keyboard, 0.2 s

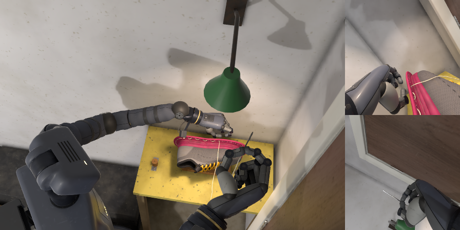R 141 575 313, 6 -22 97, 100 -1 -6, 0, tips 18 39 106, 19 51 108, 7 45 63, -10 43 56, -22 41 51. L 230 1265 731, 52 84 -15, -83 54 14, 5, tips 17 -33 106, 18 -61 108, 6 -43 75, -10 -40 66, -21 -39 60. Base. Camera 1487, 1 83 55, 100 -1 0

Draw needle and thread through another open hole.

R> d3 f41 w23 k6 j1
